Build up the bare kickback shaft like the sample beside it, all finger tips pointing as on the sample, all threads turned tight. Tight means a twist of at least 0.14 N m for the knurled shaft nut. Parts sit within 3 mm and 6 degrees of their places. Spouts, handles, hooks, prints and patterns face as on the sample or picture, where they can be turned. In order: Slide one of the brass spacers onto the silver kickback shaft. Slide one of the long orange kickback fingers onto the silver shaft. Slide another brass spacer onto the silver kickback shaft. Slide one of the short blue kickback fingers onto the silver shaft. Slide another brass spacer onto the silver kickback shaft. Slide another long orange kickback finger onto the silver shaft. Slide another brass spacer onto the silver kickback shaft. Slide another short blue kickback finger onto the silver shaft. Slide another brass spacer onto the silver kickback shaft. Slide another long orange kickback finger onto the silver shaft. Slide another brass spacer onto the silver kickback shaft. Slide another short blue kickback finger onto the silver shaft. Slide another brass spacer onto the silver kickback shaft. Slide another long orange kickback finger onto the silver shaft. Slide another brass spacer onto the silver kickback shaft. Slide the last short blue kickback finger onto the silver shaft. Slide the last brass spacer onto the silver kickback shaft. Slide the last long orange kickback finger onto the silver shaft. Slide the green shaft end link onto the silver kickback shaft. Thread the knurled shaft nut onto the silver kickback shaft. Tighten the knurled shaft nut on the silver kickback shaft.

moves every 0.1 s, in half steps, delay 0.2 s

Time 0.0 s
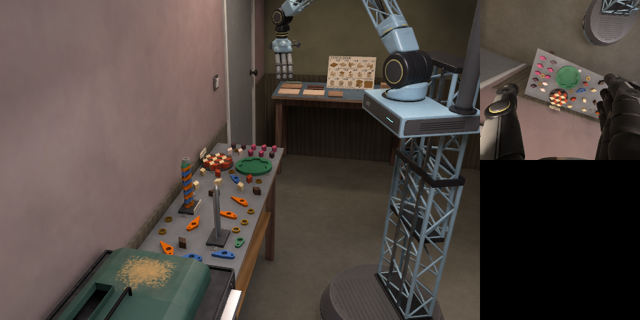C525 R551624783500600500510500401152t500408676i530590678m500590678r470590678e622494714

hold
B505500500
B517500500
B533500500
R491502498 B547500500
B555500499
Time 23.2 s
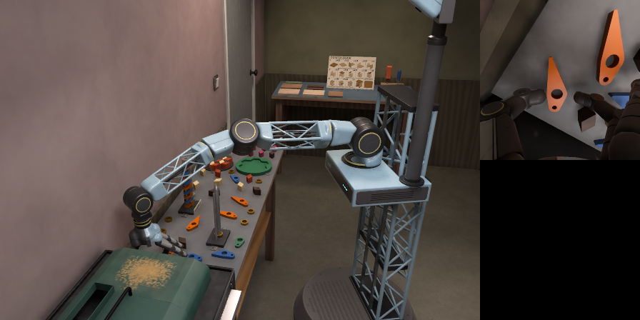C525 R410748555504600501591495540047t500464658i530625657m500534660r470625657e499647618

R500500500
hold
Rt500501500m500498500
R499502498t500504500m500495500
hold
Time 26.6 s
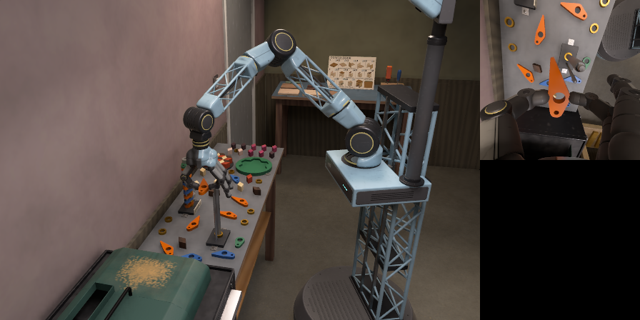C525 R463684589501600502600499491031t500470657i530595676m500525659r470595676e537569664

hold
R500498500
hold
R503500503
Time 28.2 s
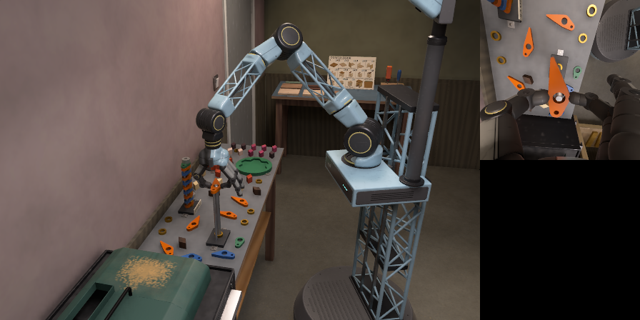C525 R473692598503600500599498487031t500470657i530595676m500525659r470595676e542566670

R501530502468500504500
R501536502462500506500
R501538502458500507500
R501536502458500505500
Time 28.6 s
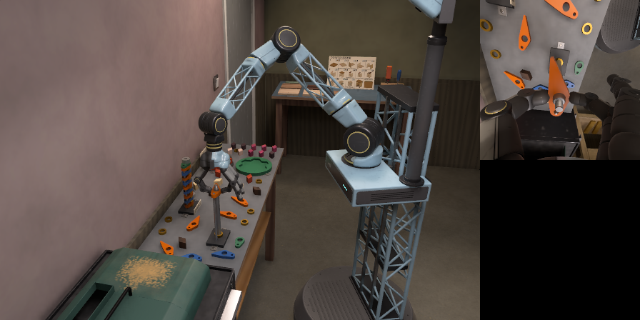C525 R473698598500598482599498488031t500470657i530595676m500525659r470595676e542574685

R501536502458500505500
R501540502462500506500
R501540502470500504500
R501542502478500504500
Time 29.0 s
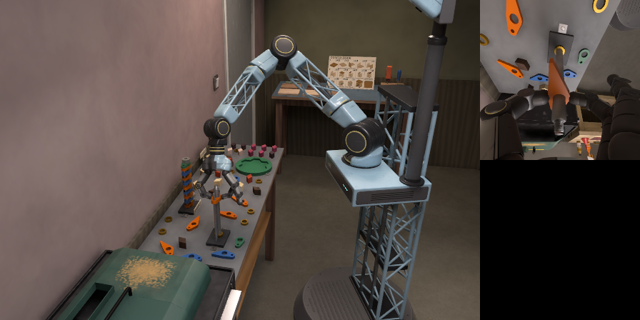C525 R473704597497591458599498488031t500470657i530595676m500525659r470595676e542585701

R501562502
R501586502
R500606500
R501612502498500499500
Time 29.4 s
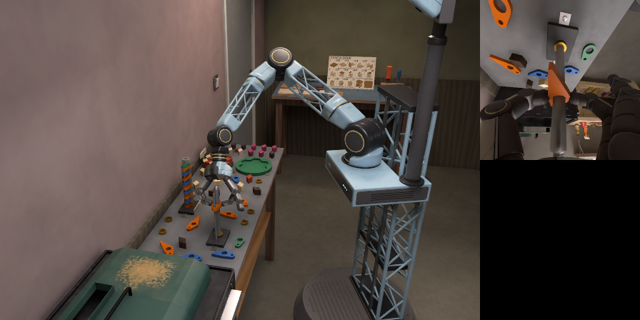C525 R473713597495583445599499489031t500470657i530595676m500525659r470595676e541599713

R501602502497500497500
R501586502498500494500
R501562502498500494500
R501542502498500494500
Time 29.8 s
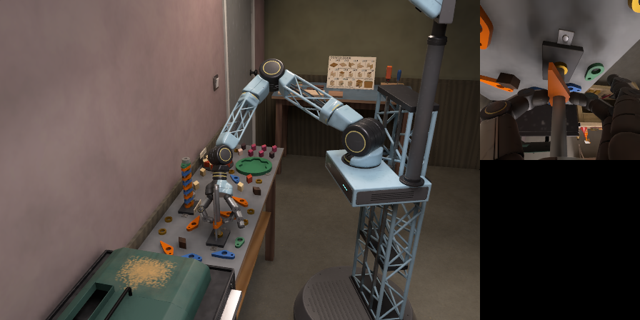C525 R472734597496583444599497489031t500470657i530595676m500525659r470595676e533612712

R501522502
R501510502
Rm500473487
hold
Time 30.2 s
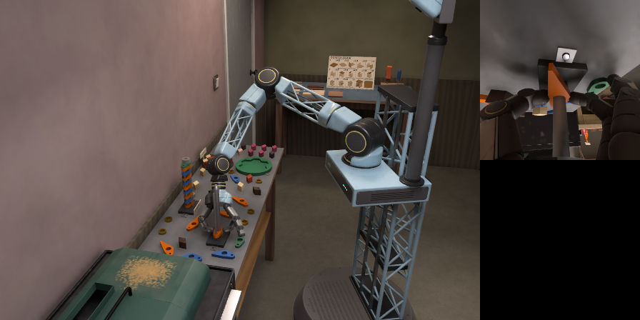C525 R472743597499583444599493489031t500470657i530595676m500525659r470595676e529619712

R501506502t500513494m500479491
Rt500505499m500492498
Rt500499500m500499500
Rm500500499
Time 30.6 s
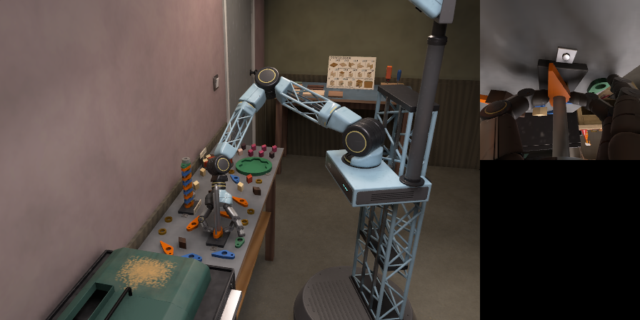C525 R472743597499583444599494489032t500470657i530595676m500525659r470595676e529619712

Rt500499500m500499499
Rt500499500m500499499
Rt500497500m500501500
Rt500497500
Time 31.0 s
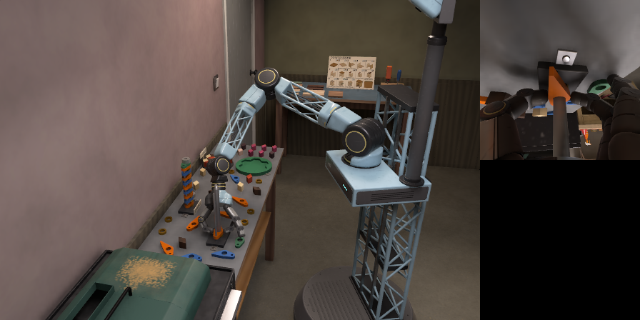C525 R472744597499583444599493489035t500468657i530595676m500527659r470595676e529620712

Rt500497500m500501500
Rt500499500
Rt500501500
Ri500512494m500502500r500512494
R501498502502502499500t500501501i500520489r500517491
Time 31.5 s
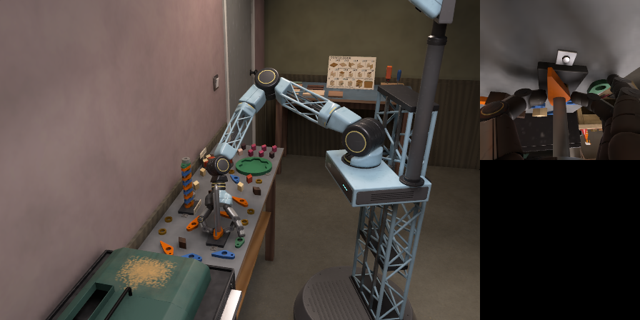C525 R472744597500582443599493489039t500466657i530595676m500528659r470595676e529620713

R503486512506504500500i500520488r500517490
R510472524512506499500i500516489r500516489
R523462540522510498500i500511491r500514490e523406471
R535460549528514497500i500507494r500510492e530398465
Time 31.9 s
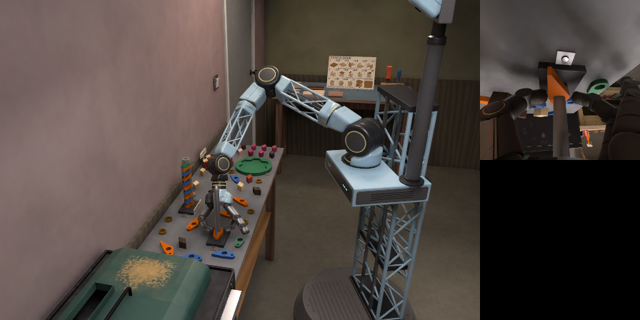C525 R473742599498584446599493487040t500467657i530614665m500530660r470612667e530617712

R548472549532516496500i500504496e529406459
R558490549533516493500r500502498e522408443
R564510547537516490500i500502499r500504496e508408413
R569524550538516488500e497414393
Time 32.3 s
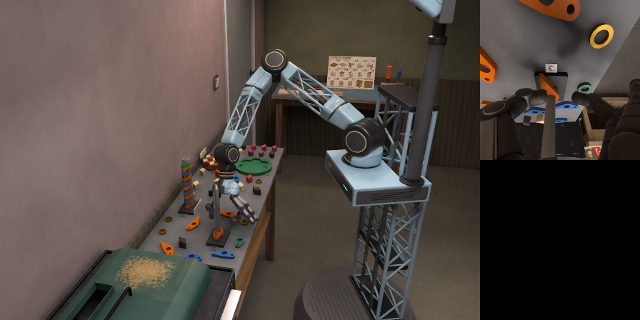C525 R481736609496593463597495476040t500467658i530623658m500530660r470621660e536598706

R567530549538514488500e489434395
R558530547534514489500e484456409
R544532534527510491500r500503497e480480431
R528532522517506494500
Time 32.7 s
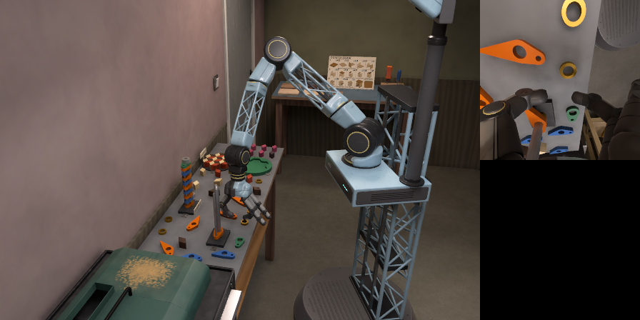C525 R494741620500599487593496465040t500467658i530625657m500530660r470622660e536581687

R515532511509504496500
R508526506
R502516501502500499500r500503497
R502506499
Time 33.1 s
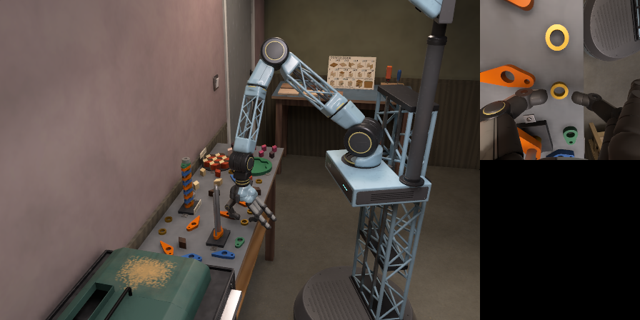C525 R500747624503600497591496459040t500467658i530625657m500530660r470621660e532580677

hold
Rr500503497
Rt500501500r500505496
Rt500505500m500496500
Rt500506500
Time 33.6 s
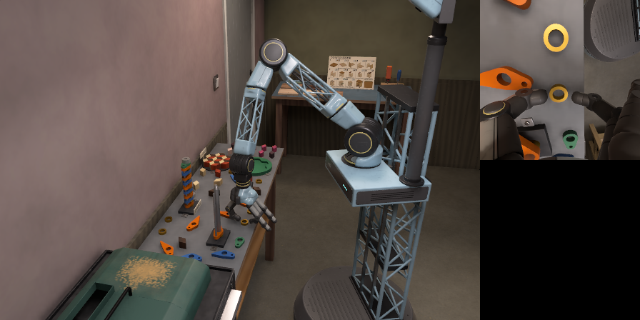C525 R500749624503600498591496460040t500467658i530625657m500530660r470619662e531581676

R499500498m500496500
Rt500503500m500496500
Rt500502500m500496500
Rt500503500m500496500
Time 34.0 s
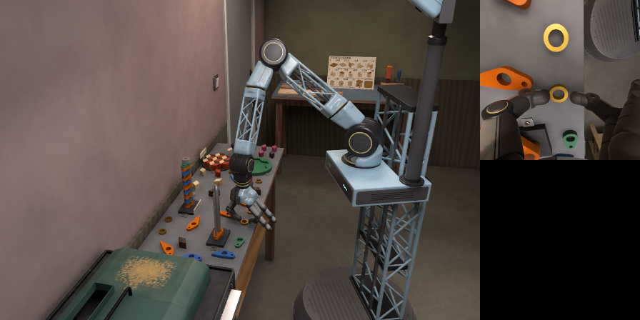C525 R500749624503600498591496460032t500472658i530625657m500527659r470623659e531581676

Rt500503500m500496501
R500498500t500504500m500496501
R500488500t500499500m500499500
R498472499t500503498i500497503m500494496r500499500
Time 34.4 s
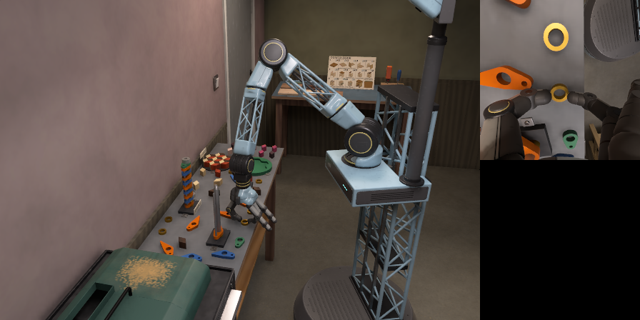C525 R500749624503600498591496460025t500474658i530625657m500522660r470623659e531581676

R490450492500498500500t500506496i500493506m500489493r500496504
R481428482500496500500t500509496i500493506m500486494r500493506
R473412476502494499500t500499501i500497503m500503503r500497502
R470402473500494500500t500500502i500505495m500504505r500507494
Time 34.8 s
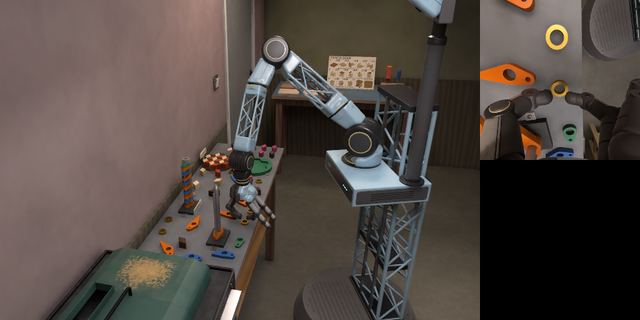C525 R498741623503600498592496461013t500478656i530620661m500514656r470619662e536575677

R466398472501492502500t500502502m500502504e544464509
R471414477t500505501m500497501
R484456486t500506500m500496500
Rt500505500m500496500
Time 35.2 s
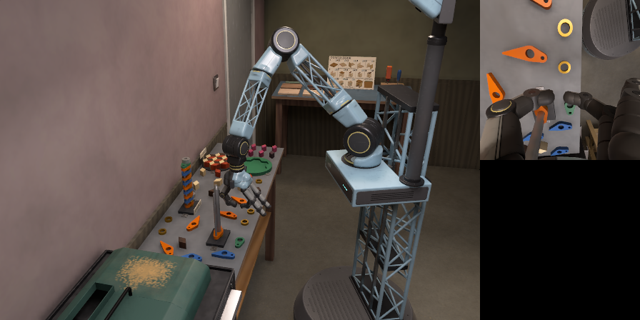C525 R493724618502600499593498464013t500479657i530619662m500515660r470621660e543569678

R500502500t500504500m500496500
Rt500504500m500496500
Rt500499500i500503497m500503500
R505514503500494500500t500495500m500507500
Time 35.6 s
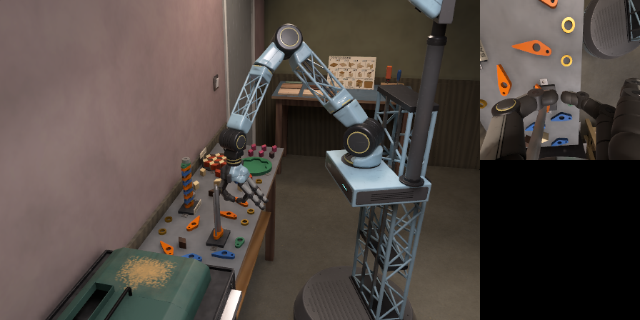C525 R491718616502600499594498465001t500486658i530619662m500510660r470625657e545568678

R511532510500484500500t500491500i500503497m500511500
R519554518500472500500t500489500i500503497m500511500
R527572524499462498500t500488500m500512500
R531584525499456498500t500488502i500505496m500512501
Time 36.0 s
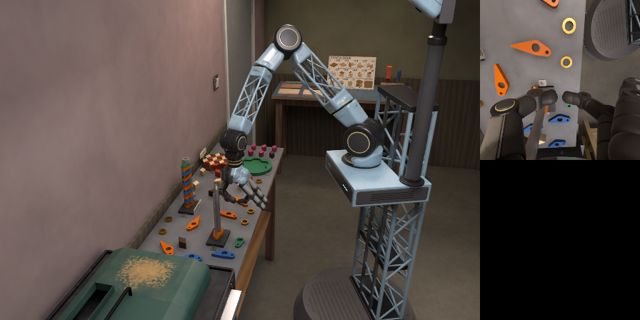C525 R492721617502600499595498470010t500482658i530617664m500516660r470625657e544569679

R531588525500456500500t500491502
R526576520500464500500t500494501i500506495m500505500
R518562514500476500500i500505496e470540510
R508544508500488500500t500499499i500505496
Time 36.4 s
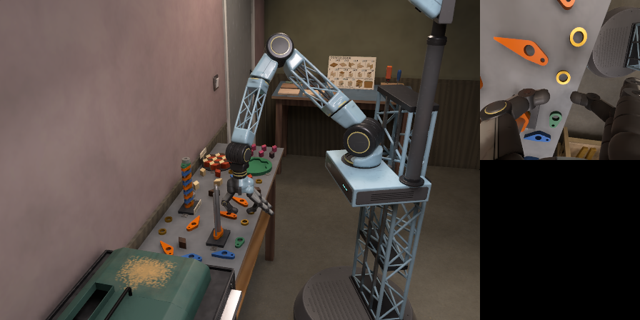C525 R498737622503600500600497499037t500469659i530619662m500529660r470625657e537578683

R503532503
R500516500
R502506499500500500500i500502498
R500500500
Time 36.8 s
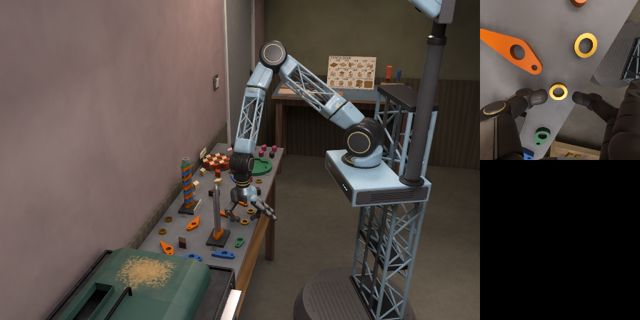C525 R500747624504600500599497511041t500467658i530623658m500531660r470625657e531585684

R500500500
Rt500501500i500502498m500499500
Rt500505500m500496500
R500500500t500506500m500495500
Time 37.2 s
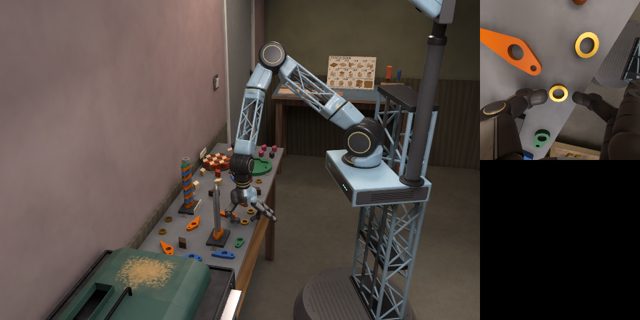C525 R500748624504600500599497511041t500467658i530623659m500531660r470625657e531585684

Rm500495500
Rt500503500m500495500
Rt500502500m500495500
Rt500503500m500495500
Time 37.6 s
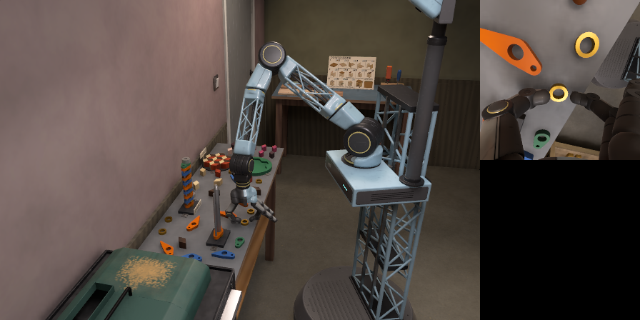C525 R500748624504600500599496511032t500472658i530622659m500527660r470625657e531586684

Rt500503500m500495500
Rt500499499m500499499
R500490500t500503498i500500499m500493497r500498502
R498474499t500506496i500497503m500488494r500494505
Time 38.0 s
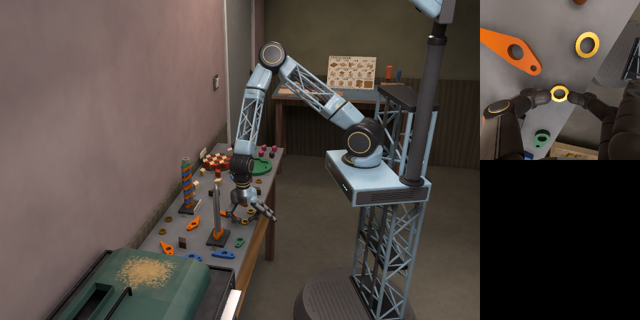C525 R500748624504600500599497511026t500473659i530622659m500523661r470625657e531585684

R490448492500504500500t500509496i500493505m500486493r500490508
R479426483500508500500i500493505
R471410477500512500500t500510495i500492506m500485493r500492506
R466400474501514502500i500492505r500492505e541456498
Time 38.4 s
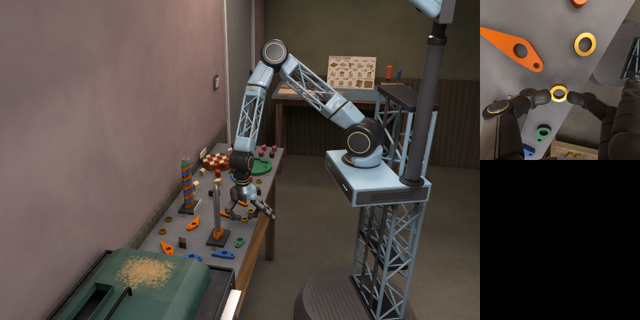C525 R499743623503600500599497510026t500473658i530617663m500522660r470619662e533582684

R464396472501514502500i500492505r500492505e540458496
R463396470500514500500i500494504r500492505
R463396468500514500500i500493504r500492505
R463396470498516501500r500492505
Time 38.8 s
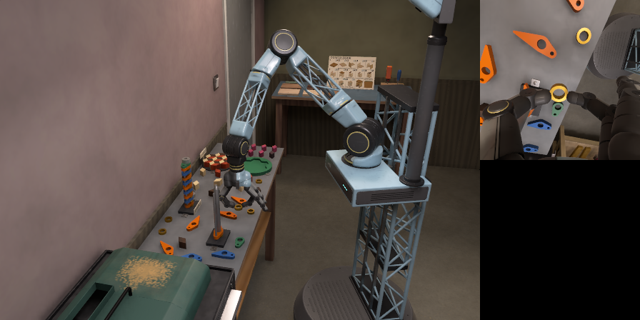C525 R493723618502600500600498501025t500473658i530607670m500522660r470609669e542573683

R465396470498516501500i500497501r500494503
R463398468500516500500i500497501
R462404465501514502500i500497501r500498501
R461414461501514502500i500496502r500497501
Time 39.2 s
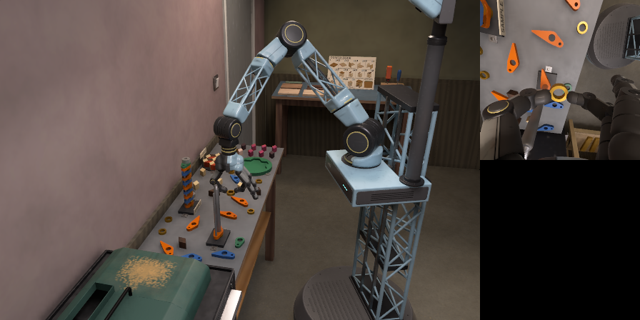C525 R485702612502600499599498490025t500473658i530600674m500522660r470600674e549565680

R462438458500512500500i500496502
R464466456500510500500
R469490461
R478500471500504500500
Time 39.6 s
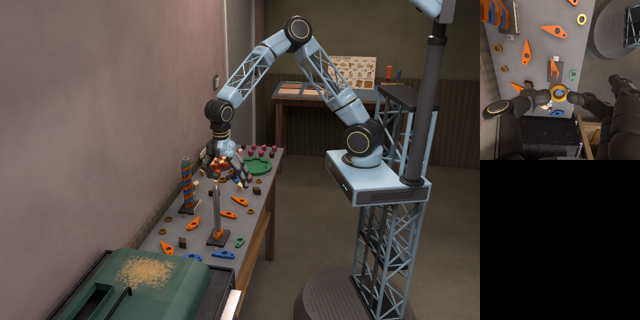C525 R478684604501600500598499480025t500473658i530596676m500522660r470596676e552560674

R488502485
hold
R500500500501500502500
hold
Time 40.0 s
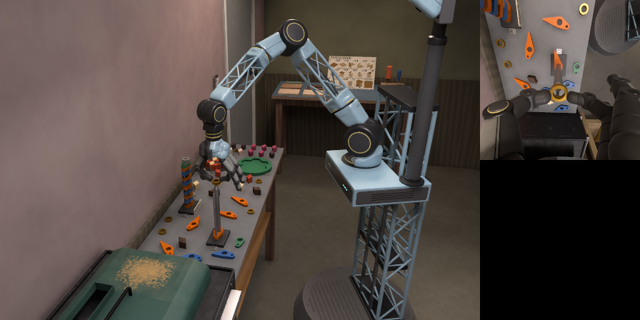C525 R473683598502600500597498477025t500473658i530595676m500522660r470595676e547563670

hold
R501506502
R501516502
R500522500e487514507
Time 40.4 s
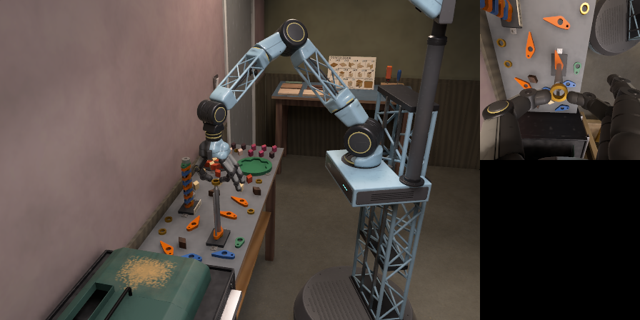C525 R473683598501600500597499477025t500473658i530595676m500522660r470595676e547562670

R500524500e487514507
R501524502
R500526500
R499528498494500502500
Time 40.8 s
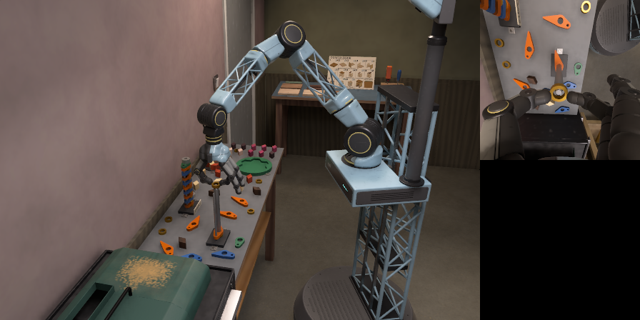C525 R473687598501600500597499477025t500473658i530595676m500522660r470595676e545565671

R500530500488500503500
R501532504479500506500
R501536504471500508500
R499538504463500510500
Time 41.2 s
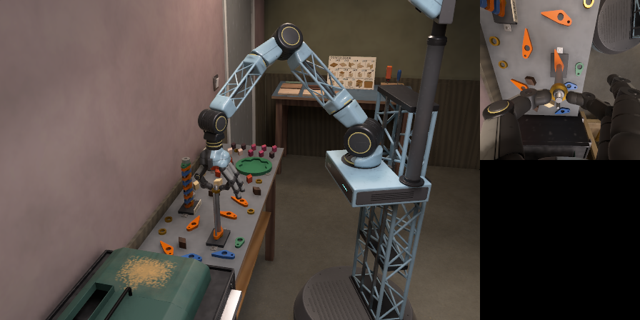C525 R473694598500600495597499477024t500473658i530595676m500520660r470595676e543568675

R501538504459500511500
R501536504459500511500
R501536502459500511500
R499536502463500510500
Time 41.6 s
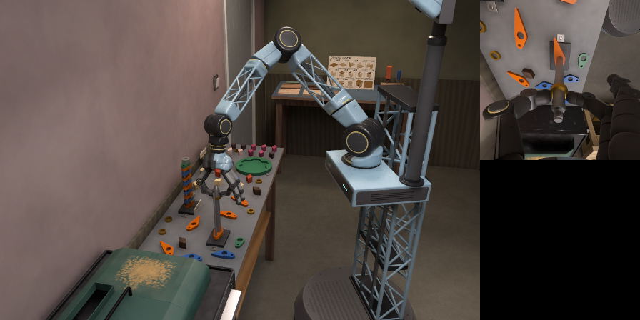C525 R473702598493595470597500477023t500474658i530595676m500520660r470595676e545576693

R501532502469500508500
R500538500479500506500
R500552500488500503500
R499574498
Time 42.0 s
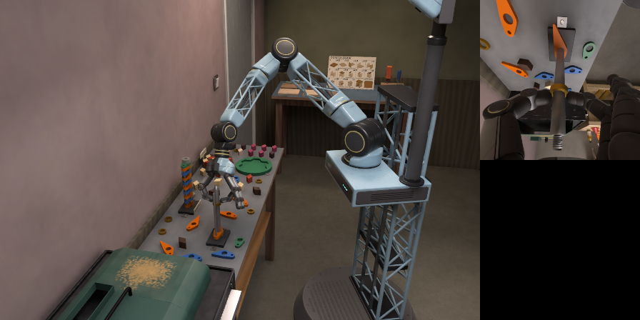C525 R473708598488586450597500477023t500474658i530595676m500521660r470595676e545588707

R499594498498500501500
R500600500
R500592500
R500568500
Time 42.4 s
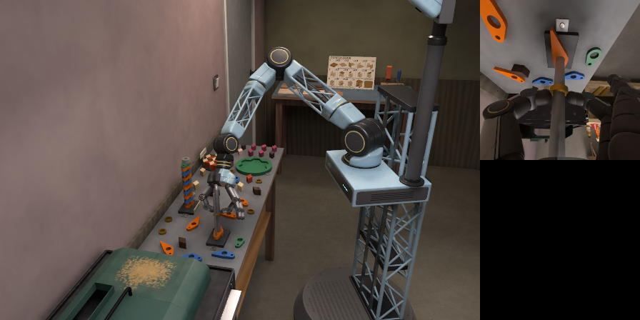C525 R473722598487583445597500477023t500474658i530595676m500521660r470595676e540598711

R500546500
R500526500
R500510500
hold
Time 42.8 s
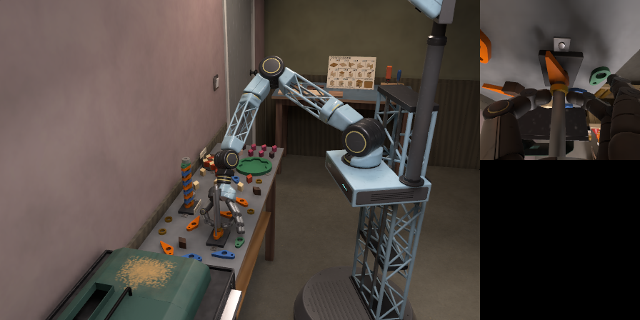C525 R473737598487582445597500477023t500474658i530595676m500521660r470595676e533606709

hold
Rt500509496m500487494r500499500
Rt500504498m500494497
Rt500499500m500499500r500501500
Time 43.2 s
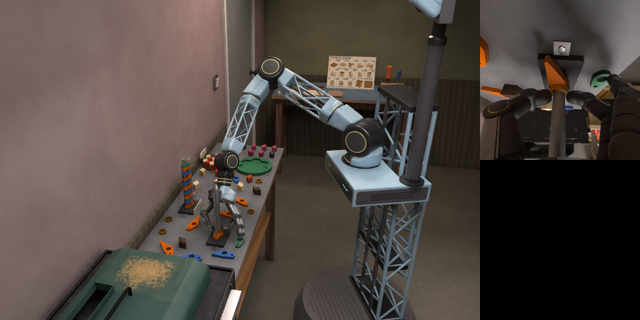C525 R473738598487583445597500477023t500474658i530595676m500521660r470594676e532607708

Rm500501500r500501500
hold
Rt500498500m500502500
Rt500496500i500513493m500506500r500513493
Rt500493500i500519490m500509500r500517491
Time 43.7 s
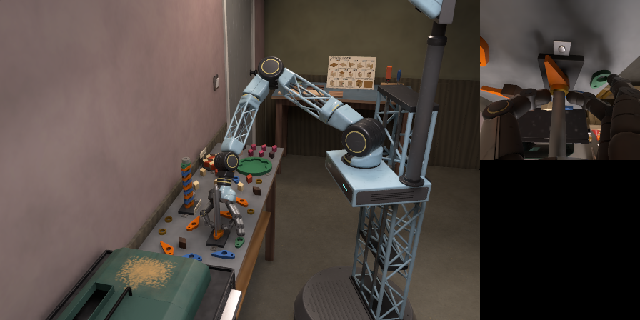C525 R473738597487583445597500477025t500473658i530595676m500521660r470596676e532606708

Rt500491501i500523486m500511500r500519488
Rr500515489
Rt500496500i500509492r500512491
Ri500506494r500508493
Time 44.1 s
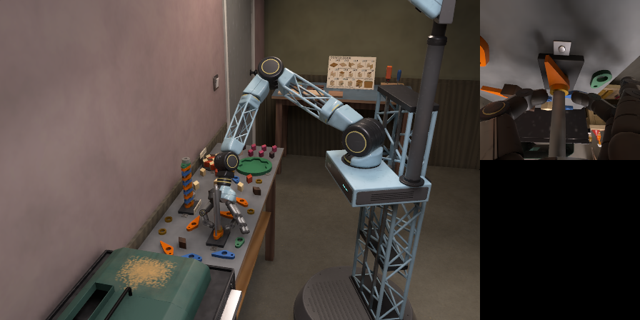C525 R473738598487583445597500477042t500466658i530616665m500531660r470614666e532606708

Ri500505496
Rr500502498
hold
R504494507502508499500
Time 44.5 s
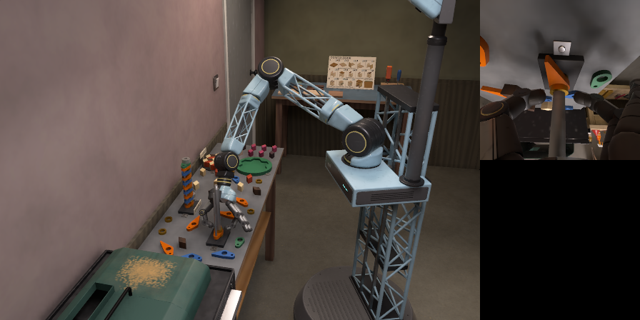C525 R473738598487583445597500477047t500464658i530624657m500534660r470623658e532606708

R510486516506522498500
R515480519508530498500
R519482516507534496500
R517486516507534496500
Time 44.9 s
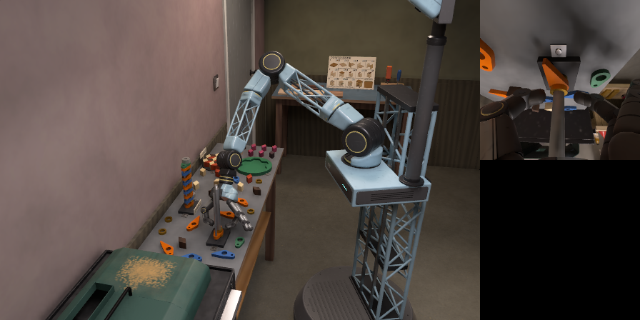C525 R474737600482584449594500467047t500464658i530624658m500534660r470624657e533600704

R516486514508532498500
R518488506509530496500
R518494497507528496500
R517498494507526494500
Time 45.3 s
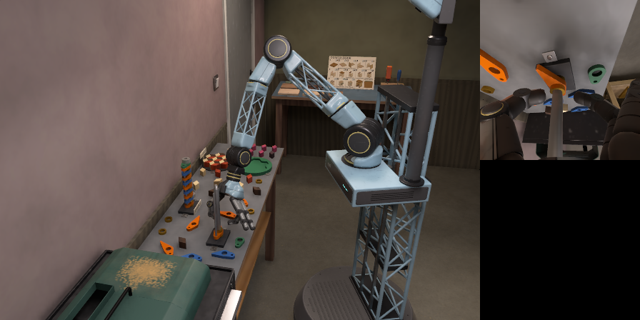C525 R477734603473587458584499446047t500464658i530624658m500534660r470624657e536579683

R516500492507526496500
R517500494507526494500
R516500490507526496500
R515502486507526494500
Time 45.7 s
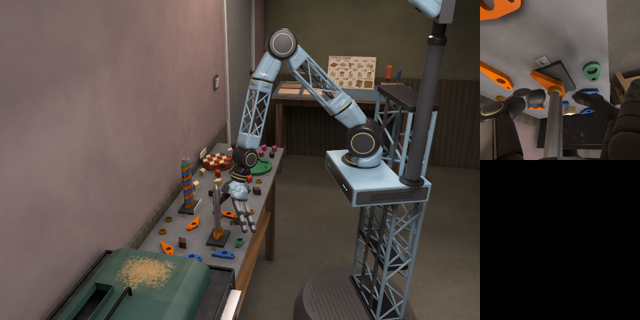C525 R481734602469589467572499431047t500464658i530624658m500534660r470624657e538568660

R515506479507526494500
R515510478504526493500
R512510476504526493500
R512508476506526492500
